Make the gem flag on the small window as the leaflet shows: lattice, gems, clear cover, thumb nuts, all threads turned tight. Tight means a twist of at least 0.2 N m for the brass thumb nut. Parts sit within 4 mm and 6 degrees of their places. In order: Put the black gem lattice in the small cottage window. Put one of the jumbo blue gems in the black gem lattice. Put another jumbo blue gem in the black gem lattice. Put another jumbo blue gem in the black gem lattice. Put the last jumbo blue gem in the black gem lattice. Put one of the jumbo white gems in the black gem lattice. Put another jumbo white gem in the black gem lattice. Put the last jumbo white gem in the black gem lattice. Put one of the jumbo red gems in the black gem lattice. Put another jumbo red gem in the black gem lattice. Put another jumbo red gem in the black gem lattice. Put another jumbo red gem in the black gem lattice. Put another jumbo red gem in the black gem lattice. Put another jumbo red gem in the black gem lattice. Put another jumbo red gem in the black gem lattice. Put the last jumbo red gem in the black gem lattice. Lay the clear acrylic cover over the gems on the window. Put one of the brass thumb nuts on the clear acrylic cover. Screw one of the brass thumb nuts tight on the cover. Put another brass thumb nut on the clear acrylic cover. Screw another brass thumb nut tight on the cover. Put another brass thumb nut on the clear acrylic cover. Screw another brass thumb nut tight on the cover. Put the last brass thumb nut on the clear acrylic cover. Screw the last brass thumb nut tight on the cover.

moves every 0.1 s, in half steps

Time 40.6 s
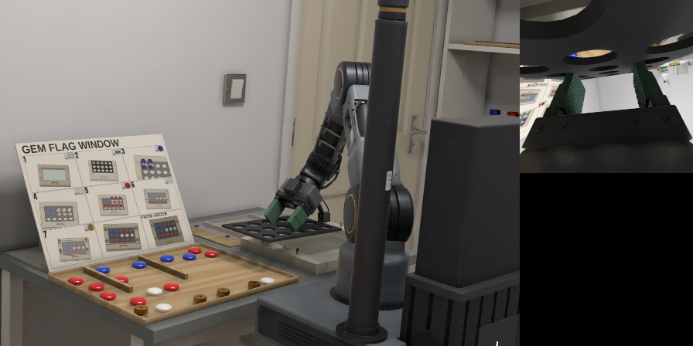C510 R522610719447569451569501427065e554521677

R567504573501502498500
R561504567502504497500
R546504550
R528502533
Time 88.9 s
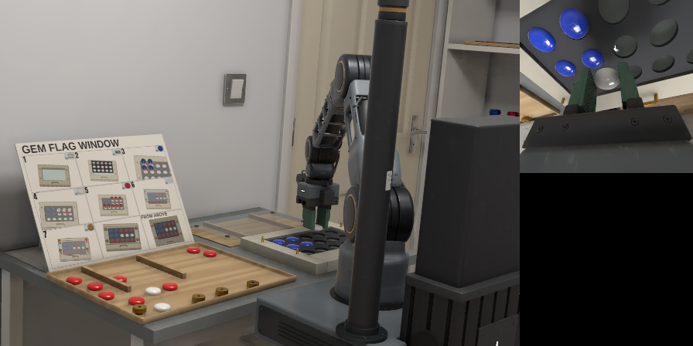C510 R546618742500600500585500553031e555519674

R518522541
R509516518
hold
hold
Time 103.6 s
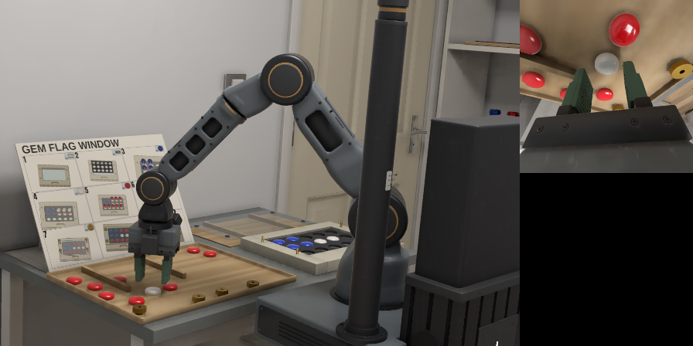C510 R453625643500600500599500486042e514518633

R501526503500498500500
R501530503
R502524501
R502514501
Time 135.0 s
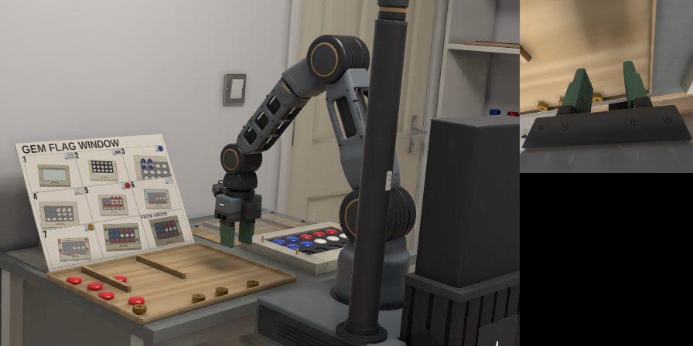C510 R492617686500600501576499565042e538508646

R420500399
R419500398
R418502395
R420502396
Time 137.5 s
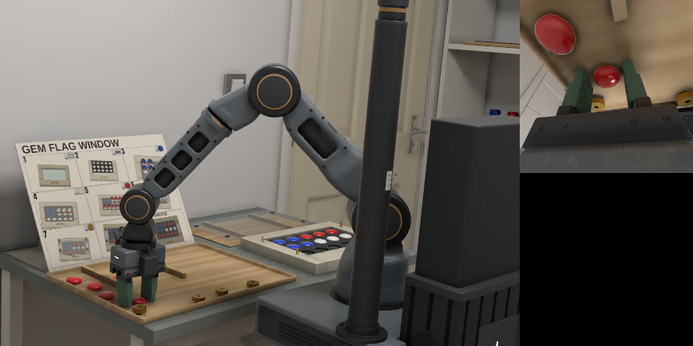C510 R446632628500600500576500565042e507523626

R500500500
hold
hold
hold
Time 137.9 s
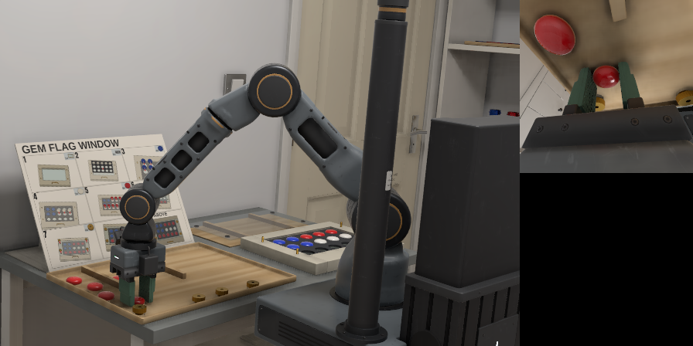C510 R446632628500600500577500564031e507523626

hold
hold
R500482500
R502462501
R507440507
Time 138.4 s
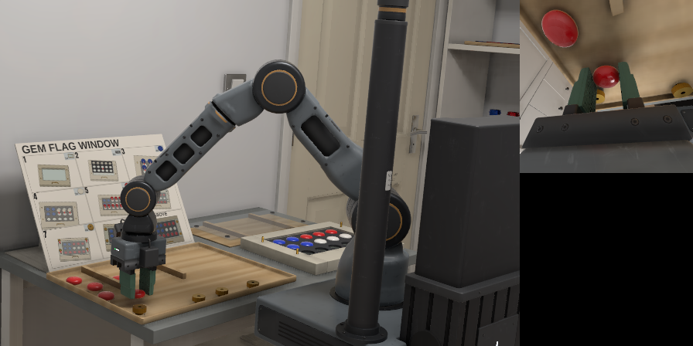C510 R447626628500600500577500564031e509521626

R518430519
R544444546
R571468571501498498500
R586486588
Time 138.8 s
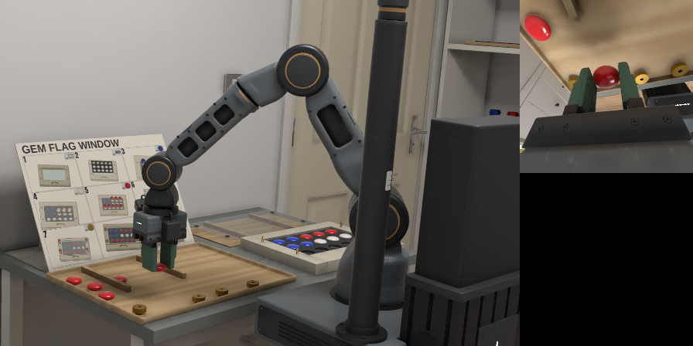C510 R458616639500600500576500565031e521513629

R592496592
R595500596
R595500596
R596500597
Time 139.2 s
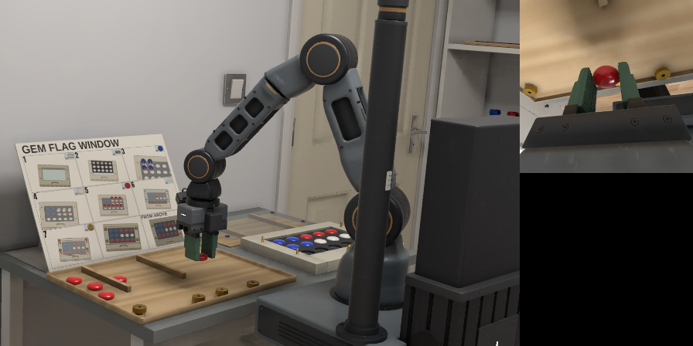C510 R478616659500600500576500565031e533508635

R595500596
R595500596
R595502596
R595500596
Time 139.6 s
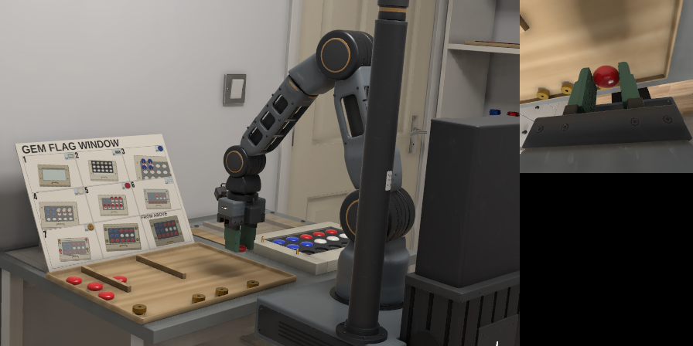C510 R499616679500600499576500565031e542505640

R595500596
R596500597
R593500598
R593500598
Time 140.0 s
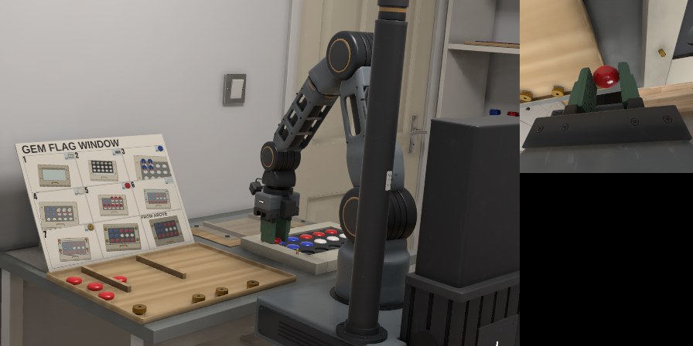C510 R519616700500600500576500565031e548506647

R593502595
R587508589
R575516579
R553522557
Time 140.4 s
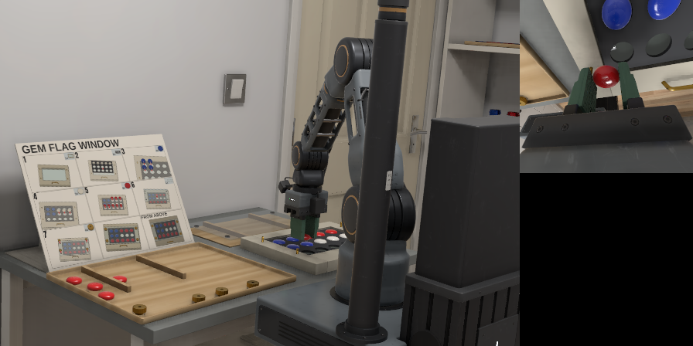C510 R537618717500600500576500565031e552509657

R533522534
R513514516
hold
hold
R500500500
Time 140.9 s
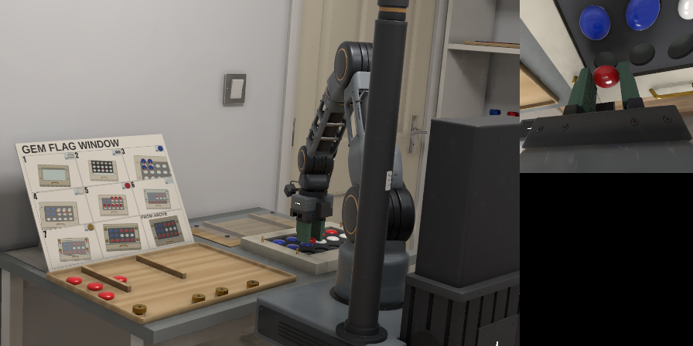C510 R539620720501600500576499565031e553511661

R502502501
R500508500499500502500
R500516500
R500524500
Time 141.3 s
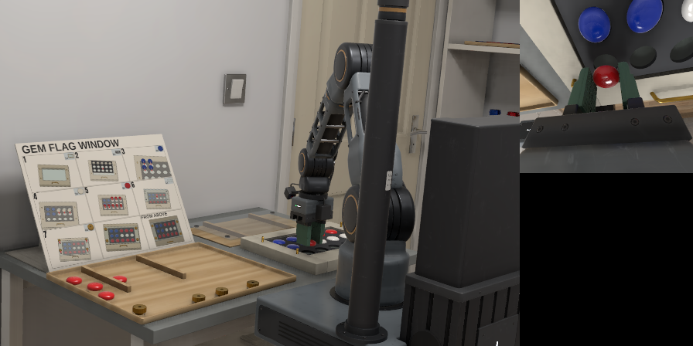C510 R540623720500600500576500565031e553511662

R500526500
R499522502
R499516502500500500510
R500508500500500500505
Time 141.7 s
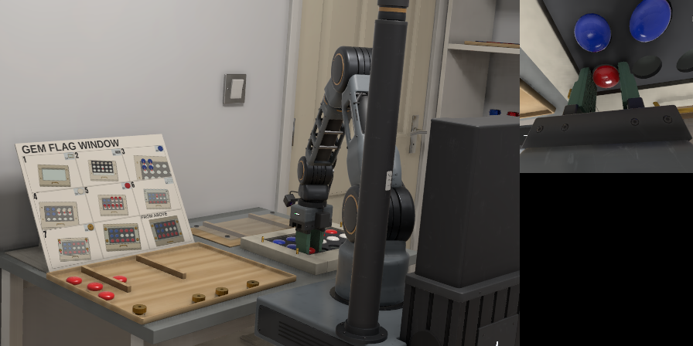C510 R539627720500600500576500565032e552513666

hold
hold
hold
hold
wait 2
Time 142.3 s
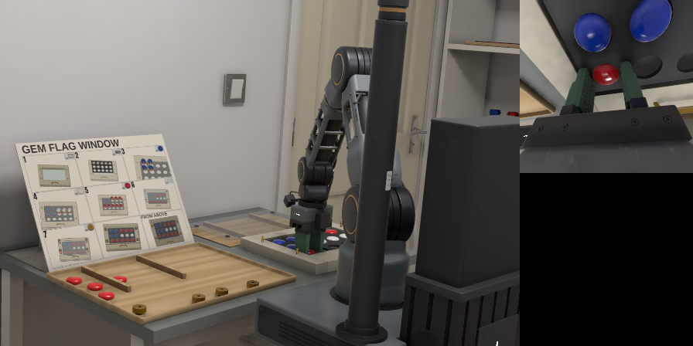C510 R539627720500600500576500565036e552513666

R498484499
R495468497500502500500
R478454486500508500500
R457450471500516500500
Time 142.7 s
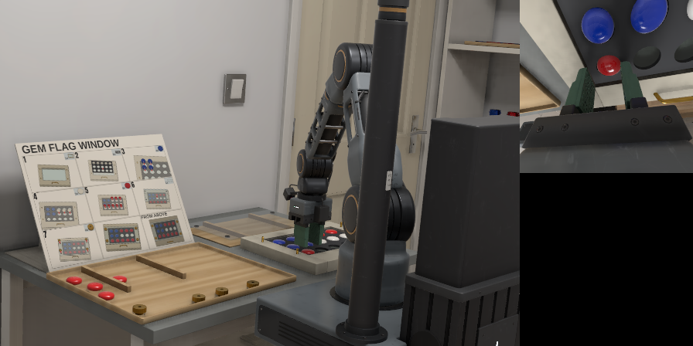C510 R538621719500600500578500563036e552511661

R427464451500524500500
R407486438500532500506
R396498433500536500500
R395500430500536500500
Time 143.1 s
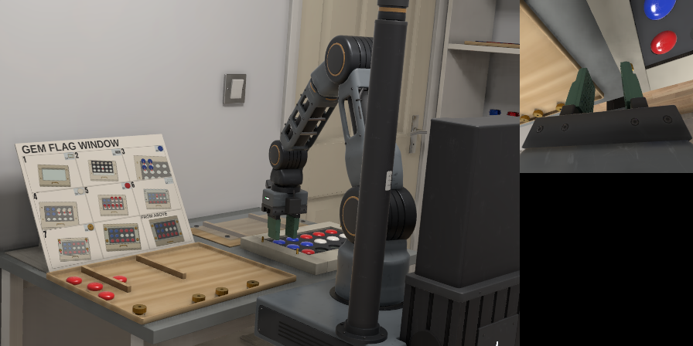C510 R519616707500600500589499545036e547508653

R393500429499538502500
R394502432499538502500
R392502431499536502500
R392502431499536502500
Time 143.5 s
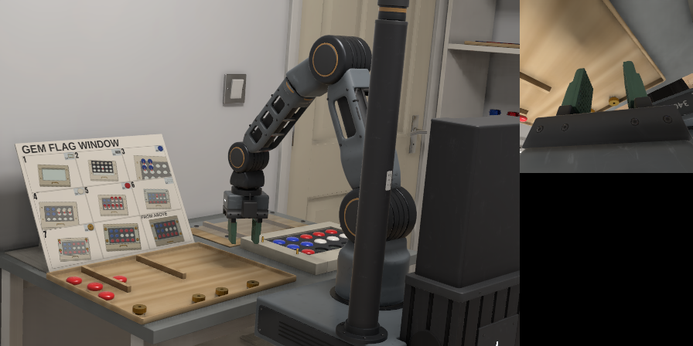C510 R496616692500600500598500518042e539508648

R395500430499536502500
R394500432499538502500
R392500431500538500500
R391502430500538500500
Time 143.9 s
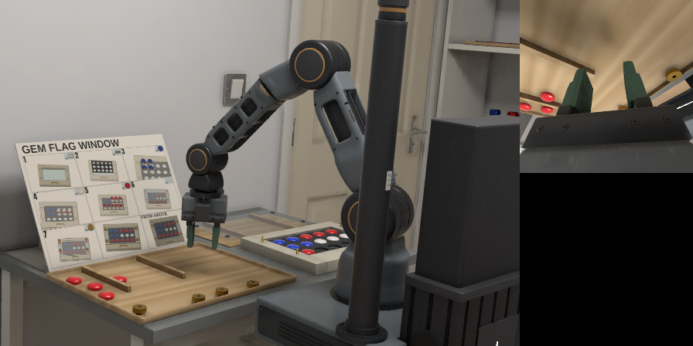C510 R473616678500600501600500491042e528511644

R392502431499536502500
R392502431499536502500
R391502430499538502500
R392502431499536502500
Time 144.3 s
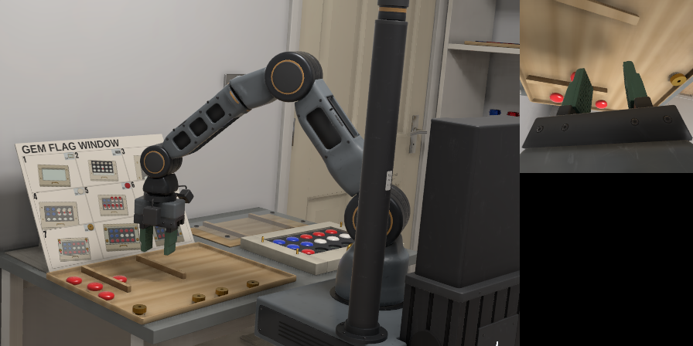C510 R450616663500600500593500464042e515518640

R397506434499534502500
R402514438500530500500
R416528446500520500500
R432540457501512503500
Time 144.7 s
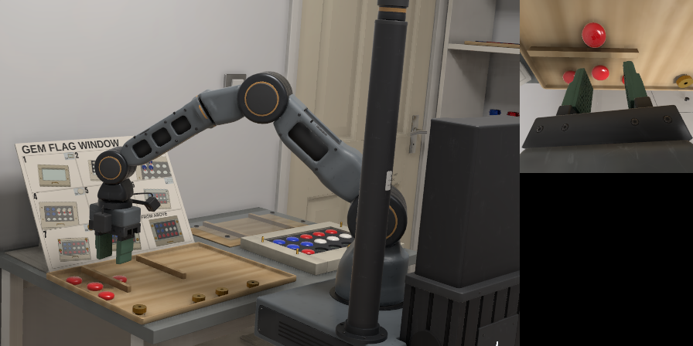C510 R430619650501600500584499445042e503529636

R454538472
R471530483499502502500
R486518493
hold
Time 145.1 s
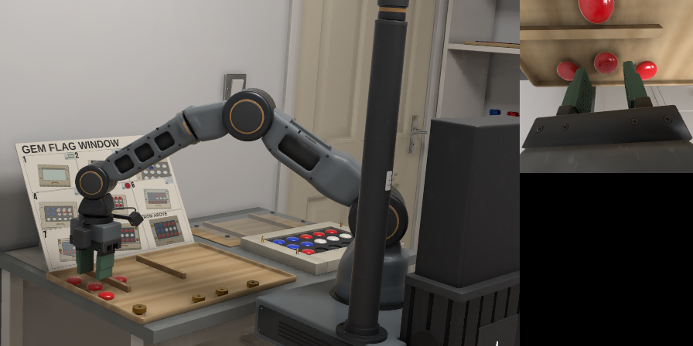C510 R422625645500600500582500443042e497536634

hold
hold
R501514503
R502526504
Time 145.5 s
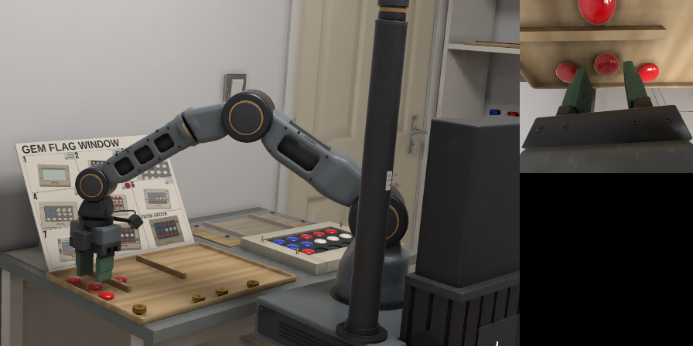C510 R422627646500600500582500443042e497537634

R502532504
R502526504
R502516501
hold
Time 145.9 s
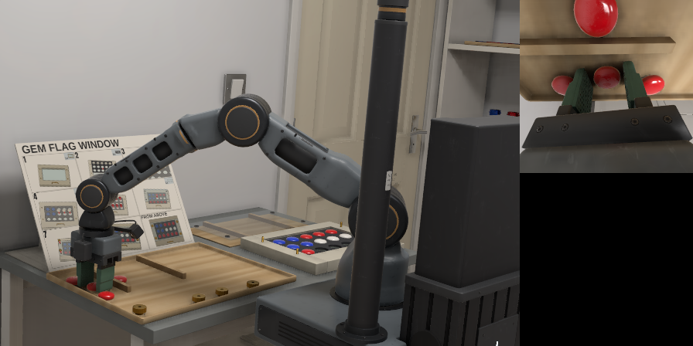C510 R423632646500600500582500443042e495539635

hold
R500500500500500500484
hold
hold
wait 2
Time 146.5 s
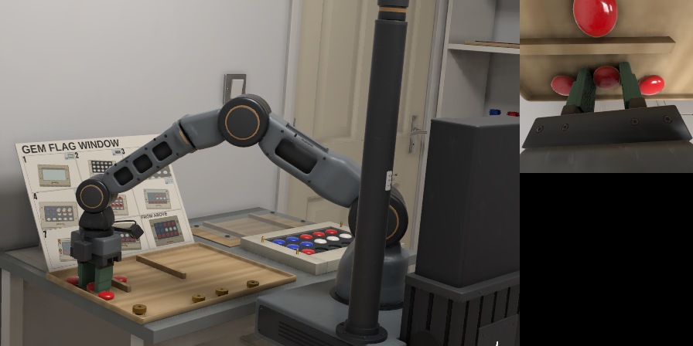C510 R423632646500600500582500443031e495539635

hold
hold
hold
R500484500
R502464501
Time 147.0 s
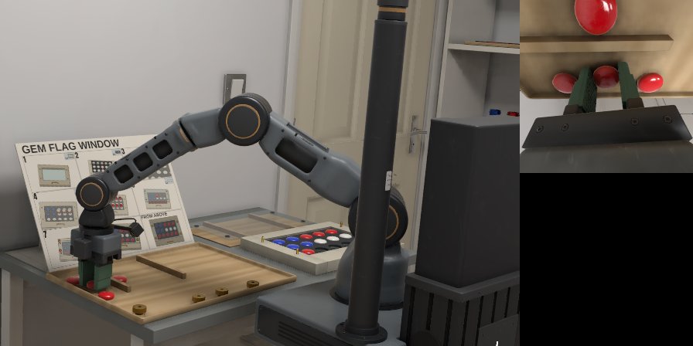C510 R423630646500600500582500443031e495539634

R507442504500498500500
R516432513500496500500
R544442532500488500500
R575464550500482500500
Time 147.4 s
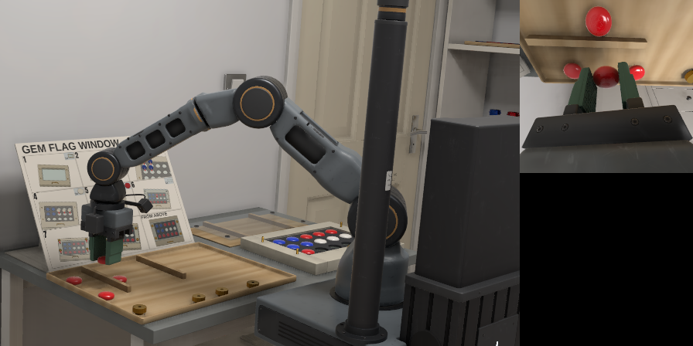C510 R430618651499600500586501449031e502530635

R593482562500478500500
R602494567501474498500
R606500572501472498500
R607500574501474498500
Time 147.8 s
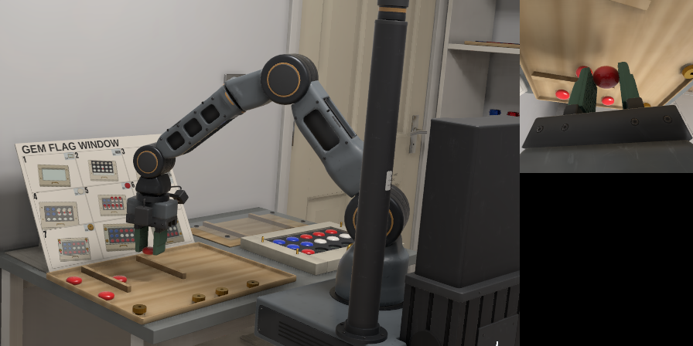C510 R451616665499600500594501465031e515518640

R606500572501474498500
R606500572500474500500
R606500572498474499500
R608500572499474497500
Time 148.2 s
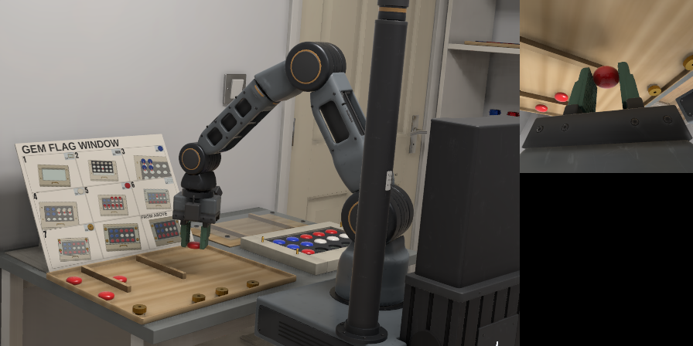C510 R475616680499600499599501484031e528512645

R607502574501472498500
R606502572501472498500
R604500571501474498500
R606500572501474498500
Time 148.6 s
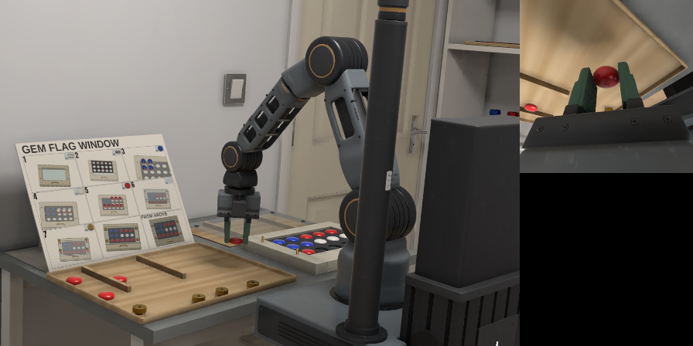C510 R497616695499600500600501504031e538509649

R607500574501474498500
R606500575501474498500
R604500574501472498500
R606500572501472498500
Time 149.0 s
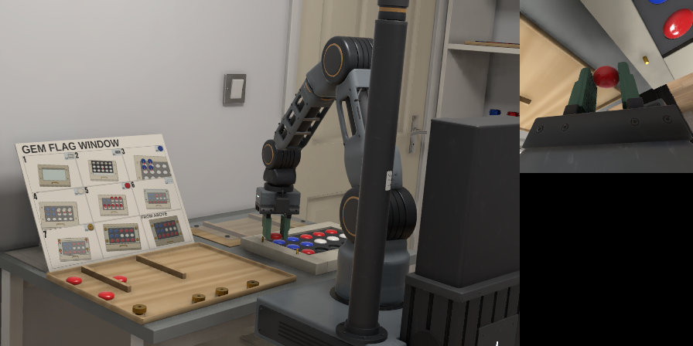C510 R520616710500600500597500524031e546508654

R606500572500474500500
R603502573500474500500
R594510567501478498500
R581516559501484498500
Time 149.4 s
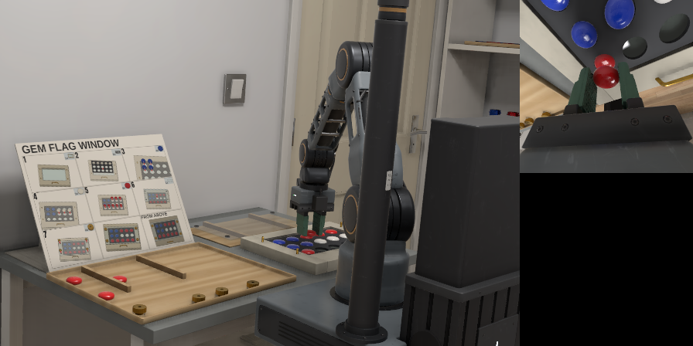C510 R542617724499600500592501540031e553511661

R557520540501490498500
R534520525
R516514513
hold
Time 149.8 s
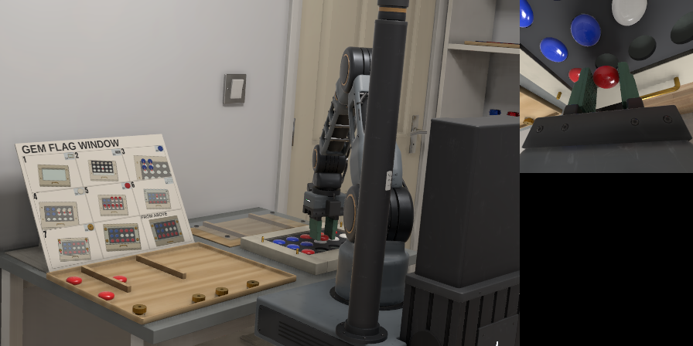C510 R548621729500600500590500543031e556513667

hold
hold
R500514500
R501528498
R502532497
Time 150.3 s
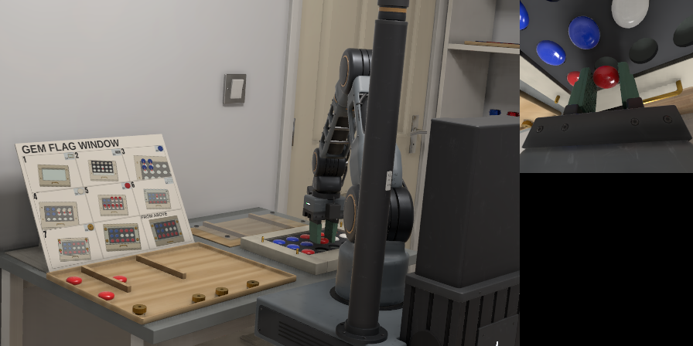C510 R548624728500600500590500543031e556515668

R501524498500500500510
R500514500502500501505
hold
R500500500500500500500
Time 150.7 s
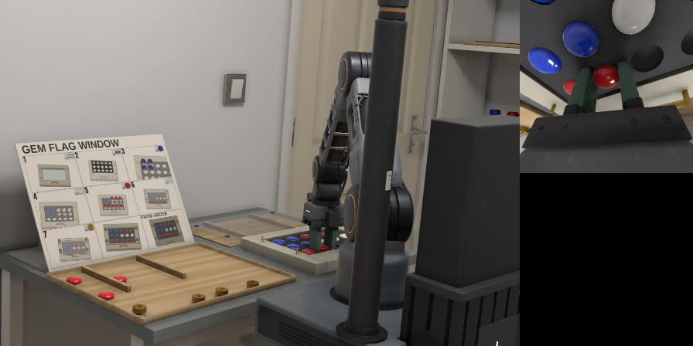C510 R549627728500600501590500543031e556516670

hold
R500500500
hold
hold
hold
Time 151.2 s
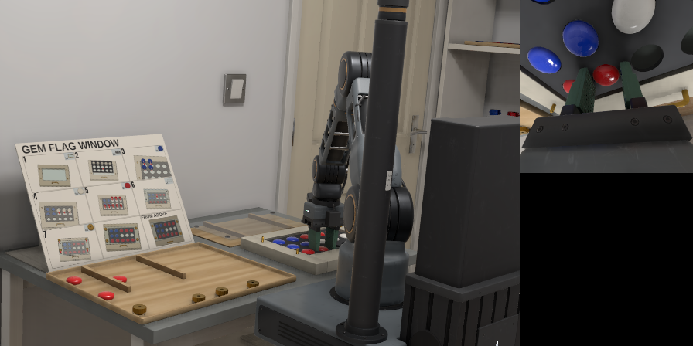C510 R549627728500600500590500543036e556516670

R498482499
R493464496
R475452483500508500500
R451450470500516500500
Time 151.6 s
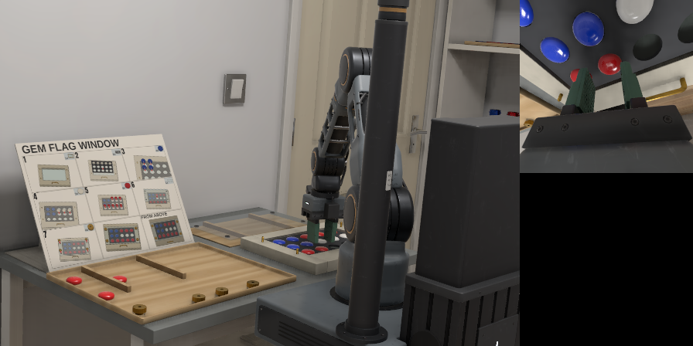C510 R546621727500600500591500541036e555513665

R419468451500524500500
R398488437500532500507
R388498433500534500500
R388500430499536502500
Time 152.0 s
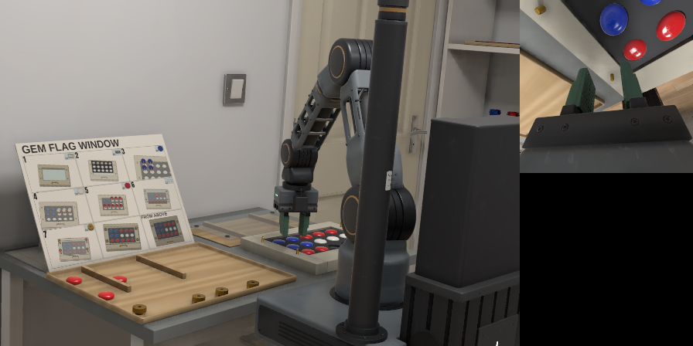C510 R526616715500600501598499520036e549509656

R388502430499536502500
R385502431497536501500
R385500431499534502500
R388500430500534500500
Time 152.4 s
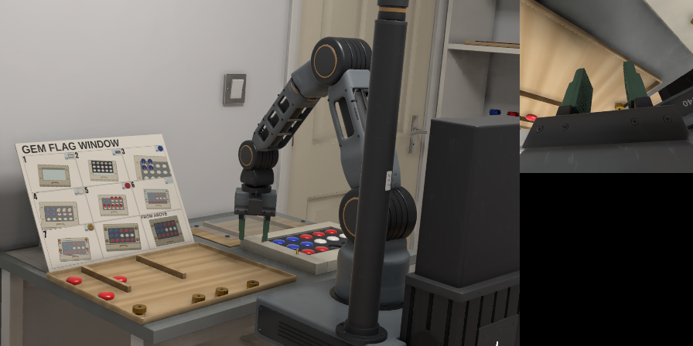C510 R502616700500600501600500494043e540509651

R388502430500536500500
R387502432499536502500
R386502434499534502500
R385500431499534502500
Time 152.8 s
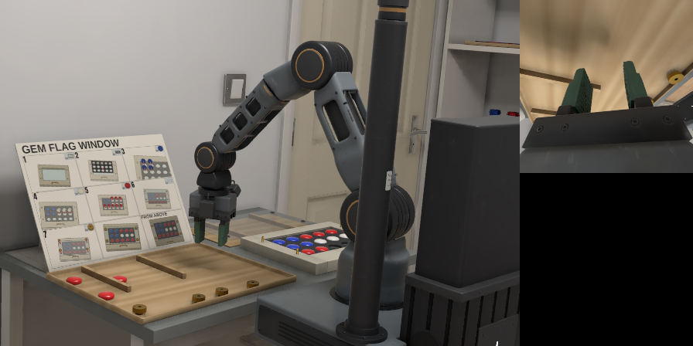C510 R477616686501600501595500469043e529512648

R385502431499536502500
R387502432499536502500
R387506432499534502500
R393512436499528502500
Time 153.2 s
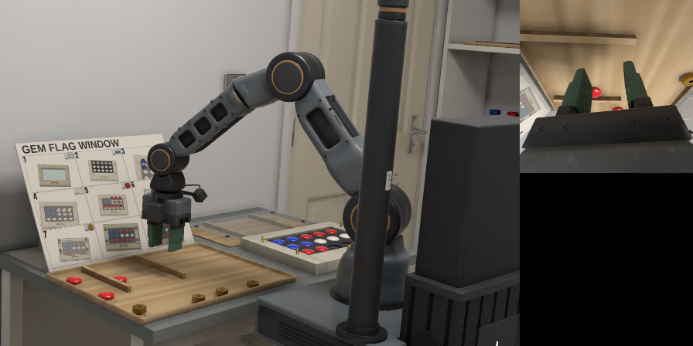C510 R453617671500600500584500445043e516518644

R411526446500520500500
R428538457500512500500
R449540471501506503500
R468532483
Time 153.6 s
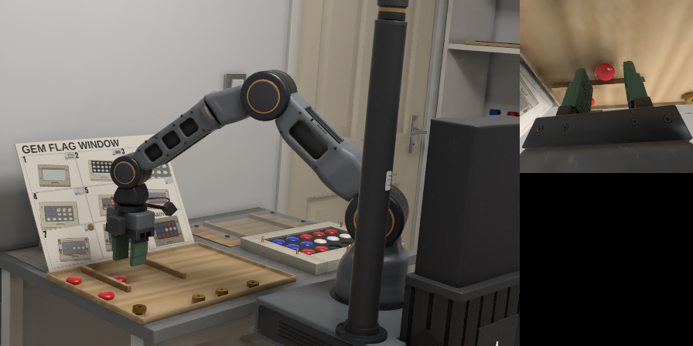C510 R437623662501600500577500437043e505528641

R484518492499500502500
hold
hold
hold
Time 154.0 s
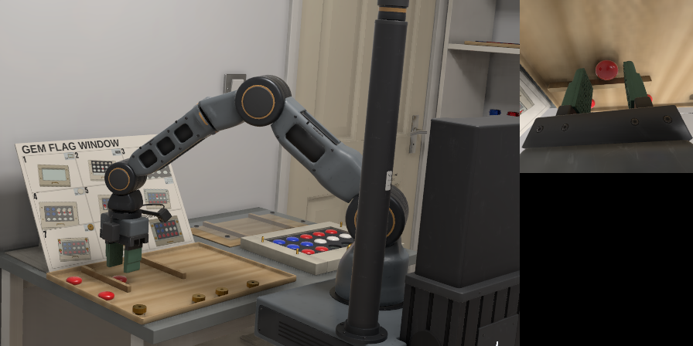C510 R435625661500600500577500437043e503530641

R499514502
R499526502
R499530502
R501524503
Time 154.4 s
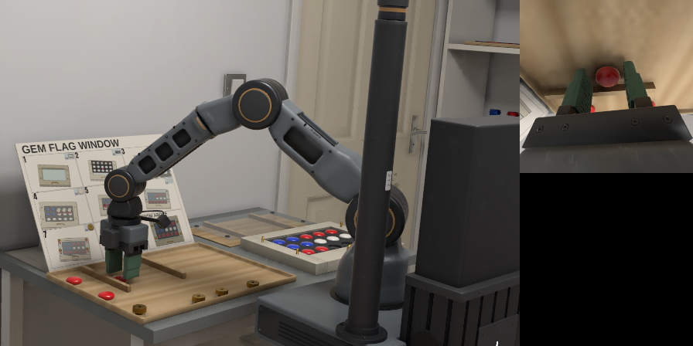C510 R435630661500600500577500437043e502532642

hold
R500504500
hold
R500500500500500500484
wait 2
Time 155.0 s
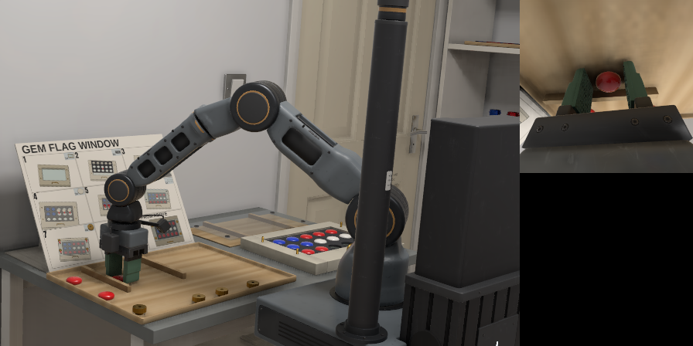C510 R435632661500600500577500437043e501533642

R500500500
hold
hold
hold
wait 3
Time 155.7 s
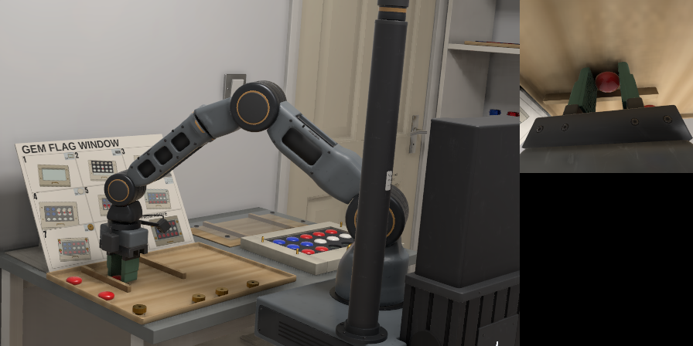C510 R435632661500600500577500437031e501533642

R500482500
R502462501
R510440507
R525430517500502500500
